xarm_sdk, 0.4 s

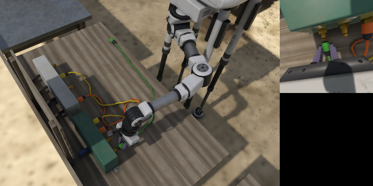R 819 306 69, 25 -1 -97, 1 -100 1, 22. Base. Camera 1081 673 1133, -39 -43 -82, -79 60 6
arm.set_servo_cartesian([818.9, 306.0, 68.9, 179.3, -14.3, 0.5])
arm.set_gripper_position(170)
base.move(0.0, 0.0, 0.0)

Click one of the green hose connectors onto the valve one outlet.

arm.set_servo_cartesian([838.4, 306.3, 68.4, 179.4, -14.3, 0.5])
arm.set_gripper_position(0)
